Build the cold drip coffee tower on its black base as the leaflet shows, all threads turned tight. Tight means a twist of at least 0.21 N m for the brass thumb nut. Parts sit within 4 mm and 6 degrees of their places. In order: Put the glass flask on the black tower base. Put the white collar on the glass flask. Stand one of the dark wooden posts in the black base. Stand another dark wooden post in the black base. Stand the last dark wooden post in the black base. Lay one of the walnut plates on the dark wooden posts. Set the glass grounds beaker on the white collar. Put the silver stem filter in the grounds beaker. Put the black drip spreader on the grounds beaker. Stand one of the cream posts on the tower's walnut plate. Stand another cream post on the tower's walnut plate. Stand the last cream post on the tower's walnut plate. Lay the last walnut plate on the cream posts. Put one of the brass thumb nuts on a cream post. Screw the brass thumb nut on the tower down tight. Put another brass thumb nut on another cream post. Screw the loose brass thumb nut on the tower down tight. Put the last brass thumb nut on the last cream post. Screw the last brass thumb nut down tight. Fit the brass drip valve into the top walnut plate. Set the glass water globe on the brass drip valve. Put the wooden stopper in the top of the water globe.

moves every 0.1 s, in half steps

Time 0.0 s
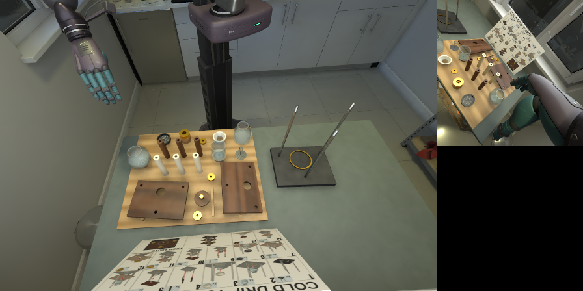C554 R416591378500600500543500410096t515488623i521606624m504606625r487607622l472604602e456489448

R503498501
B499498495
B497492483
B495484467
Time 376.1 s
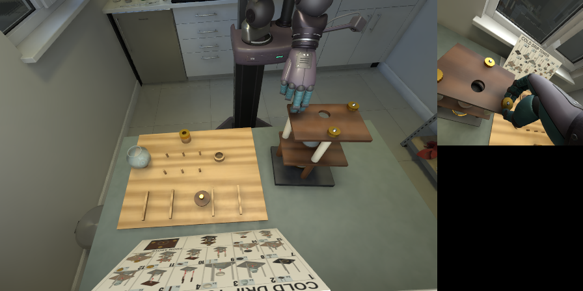C554 R550594353501600500469500405019t514529624i523564624m506561625r490543556l478542551e560501458

R500496503497624503500
R501496501499634504500
R503498503499642504500
R503500503500646503500t504516496m500493498
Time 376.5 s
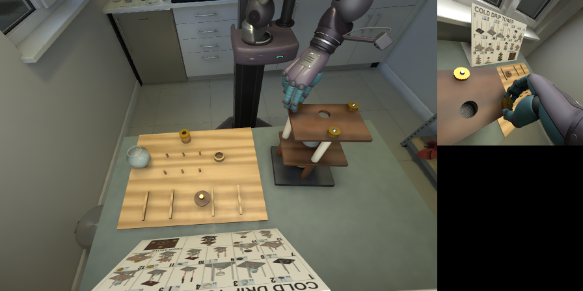C554 R550594353500600499416500446019t513529624i523564624m506561625r490543556l478542551e582512453

R503500503499646501500
R501500501500646500500
R501500501500636500500
R500500500503624500500
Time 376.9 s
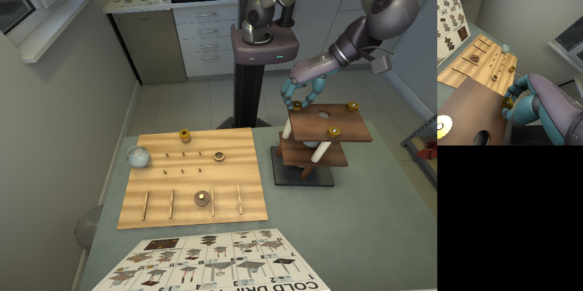C554 R550594353499600499402499522019t514529624i523564625m506562626r490543556l478542551e593528437

R499500501503602500500
R499500501501580499500i499493498m500491496
R499500501501552499500
hold
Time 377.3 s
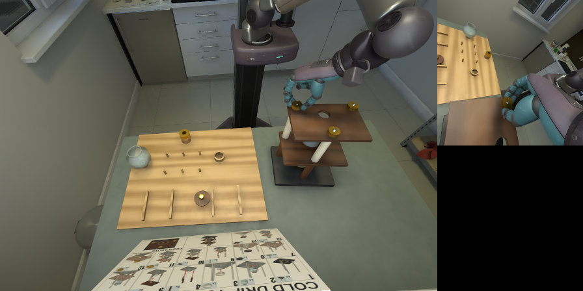C554 R551594353498600500424499565018t514530624i524565625m506562625r490543556l478542551e590537424

hold
R499500501500504500500
Rt504515496
hold
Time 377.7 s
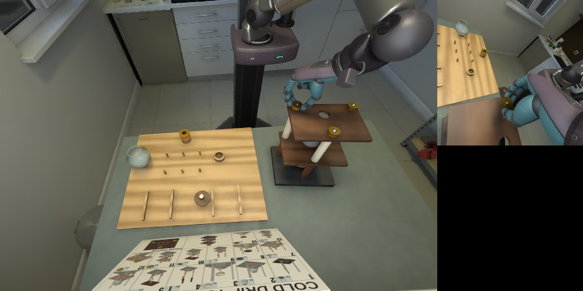C554 R551594353498600501427498568018t515529624i524565625m506562625r490543556l478542551e589538423

hold
R497496500500488497500t502509498i499495499m499495498
R496494499499474496500t500501500i500499500m500499500
R496492499499448496500t500498500i500502500m500502500
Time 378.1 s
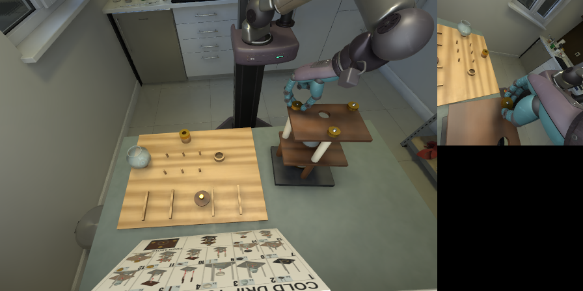C554 R551594353499600501424499565020t515529624i524565625m506562626r490543556l478542551e589537424

R497492500499424499500t500496500i500503500m501504500
R499492501499396499500t500495500i500504500m500504500e523440592
R500494503500376500500t500497500
R500496503500364500500i500499500m500501499
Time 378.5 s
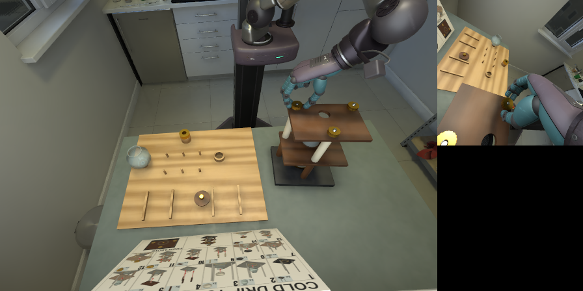C554 R551593352501600500403501522029t515524624i524570625m506567626r490543556l478542551e592528436

R499496504499358501500
R499498504499356501500i500499500m500503500r500499501l500499501
R499498504499356501500r500498502l500499502
R499496504499356501500t500499500i500501500m500502500r500497503l501498503
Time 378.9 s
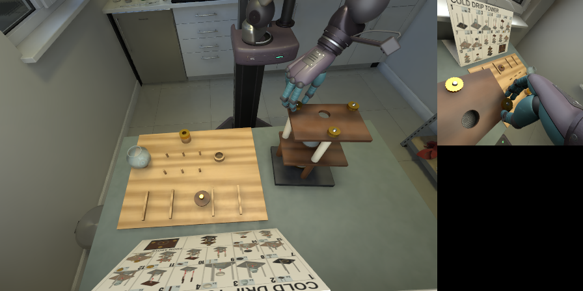C554 R551593352501600500415501448030t515524624i524568625m506570626r490542557l478541552e583513453

R499496501499358501500i500501500r500499506l501499504
R499494501497372500500i500501500
R499494501497388500500i500501500r500500503
R499492501497402500500i500501500r500500502l500500502
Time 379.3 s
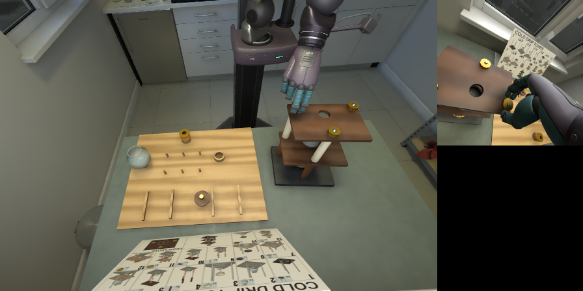C554 R551593352500600502470502405031t515523624i524569625m506570625r490540562l478540556e560502458

R497492503497408500500r500500502
R496494501497412500500r500500502
R496496501496412499500r500500502l501500502
R496496501497408497500r500500502
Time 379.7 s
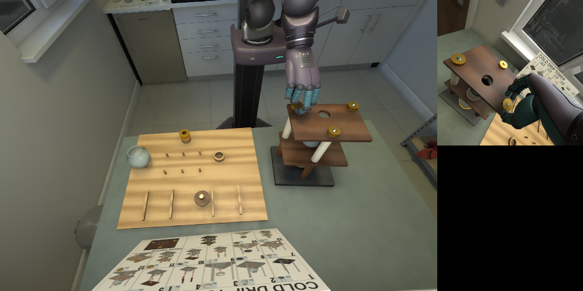C554 R551593353499600501519501402032t515523624i524570625m506570625r490540565l478539558e546500457

R497496503497398497500
R497498503499388499500l500500501
R497498503499374499500
R497500503500368497500e454540405
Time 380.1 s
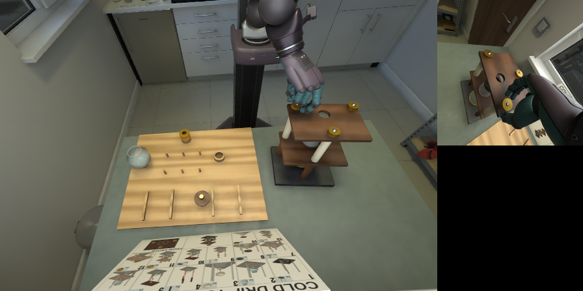C554 R550593353498600500569501428032t515523624i524570625m506570625r490540566l478539559e538502449

R497502503500370497500
R497504503500382497500
R497504503500404497500
R497504503501430499500
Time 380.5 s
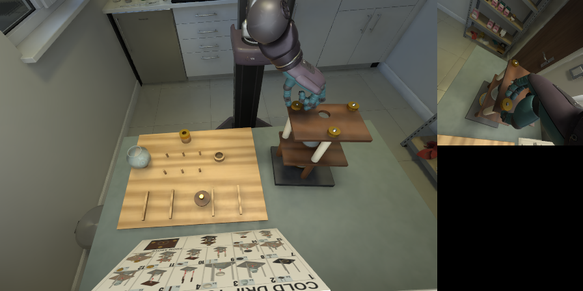C554 R550593352500600499599500486032t515523624i524570625m506570625r490540566l478539559e532509435

R497504503501458499500
hold
hold
hold
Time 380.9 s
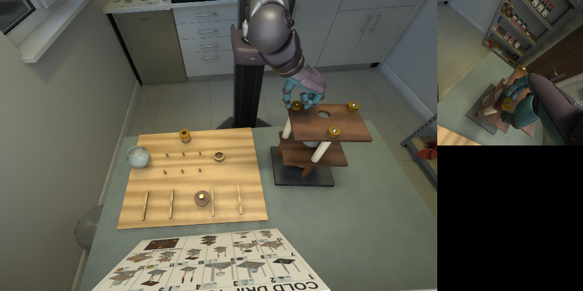C554 R550594353500600500600500504032t515523624i524570625m506570625r490540566l478539559e531512430

hold
R499498501500506500500t500504500i500496500m500495500
R499498501500514500500
R497498503500534500500t500504500i500496500m500495500
R499498504500556500500t500504500i500496500m500495500
